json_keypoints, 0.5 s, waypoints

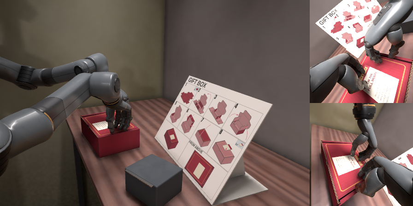R 586 -112 98, -8 14 -99, 79 61 2, 21, tips 17 28 123, 25 65 125, 6 66 124, -14 65 121. L 620 -19 107, -16 3 -99, -86 49 15, 21, tips 16 -28 124, 25 -66 125, 6 -66 125, -14 -66 121. Base. Camera 336 -851 429, 47 83 -29, 87 -49 2
{"right": {"points": [595.0, -128.8, 216.4, 569.8, -124.9, 97.4, 602.1, -99.9, 98.3], "thumb": [17.0, 28.1, 123.3], "index": [25.2, 65.5, 124.6], "middle": [5.6, 65.5, 124.2], "ring": [-14.2, 65.1, 121.0]}, "left": {"points": [640.0, -22.5, 224.9, 602.8, -9.2, 109.7, 638.0, -29.5, 103.3], "thumb": [16.4, -28.1, 123.5], "index": [25.2, -65.8, 125.0], "middle": [5.6, -65.7, 124.8], "ring": [-14.2, -65.6, 120.8]}, "base": [0.0, 0.0, 0.000]}

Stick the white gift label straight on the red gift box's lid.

{"right": {"points": [595.9, -129.6, 209.7, 568.7, -125.3, 91.2, 601.1, -100.4, 91.7], "thumb": [16.9, 28.2, 123.3], "index": [25.2, 65.2, 124.7], "middle": [5.6, 65.8, 124.2], "ring": [-14.2, 70.1, 122.0]}, "left": {"points": [619.6, -19.6, 210.1, 576.0, -12.2, 96.6, 614.0, -25.6, 88.6], "thumb": [16.5, -28.5, 124.0], "index": [24.9, -66.3, 125.4], "middle": [5.6, -65.3, 124.4], "ring": [-14.4, -65.9, 120.8]}}
